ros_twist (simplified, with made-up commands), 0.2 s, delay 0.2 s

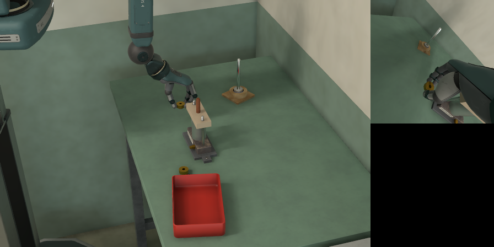R 501 127 72, 0 -1 -100, 97 25 0, 19, tips 15 29 124, 24 64 125, 6 63 124. Base. Camera 577 -1511 1090, -3 83 -55, 100 1 -4

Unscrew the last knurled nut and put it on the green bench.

twist: {linear: {x: -0.003, y: 0.001, z: -0.075}, angular: {x: -0.03, y: 0.00, z: 0.04}}
gripper: {position: 0.018}
thumb: {thumb_x: 0.000, thumb_y: -0.060, thumb_z: 0.015}
index: {index_x: 0.005, index_y: 0.036, index_z: 0.006}
middle: {middle_x: 0.000, middle_y: 0.026, middle_z: 0.005}
cmd_vel: {linear: {x: 0.000, y: 0.000}, angular: {z: 0.00}}
